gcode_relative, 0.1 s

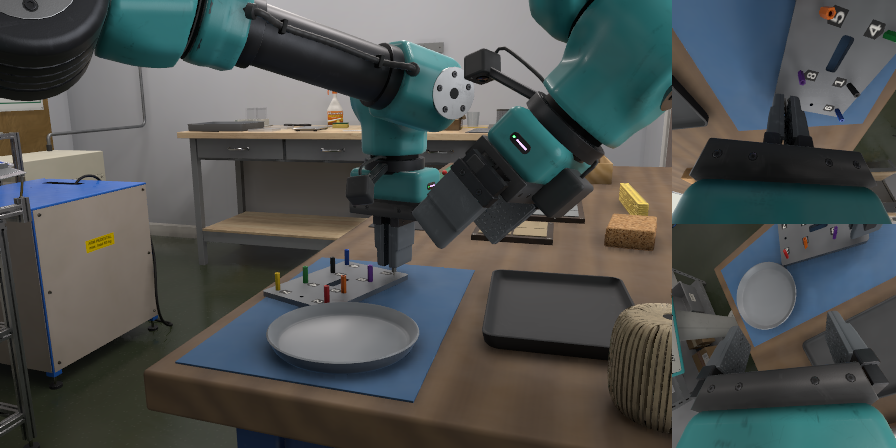R 703 -133 113, -13 67 -73, 98 -1 -18, 94. L 824 17 32, 0 0 -100, -2 100 0, 5. Camera 249 -349 224, 77 60 -22, 62 -79 -2

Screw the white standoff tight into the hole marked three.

T1 G91 G1 X0.0 Y-0.1 Z0.0
T2 G91 G1 X0.2 Y-0.4 Z0.0 A-0.1 B0.2 C-3.6 S5.0
